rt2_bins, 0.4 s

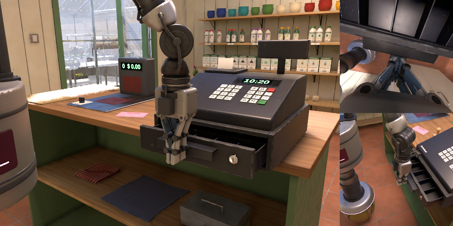R 427 309 956, 0 -1 -100, 100 0 0, 0. Camera 790 -199 1219, -58 78 -25, 80 60 -2

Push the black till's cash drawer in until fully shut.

0 128 166 128 128 128 128 254
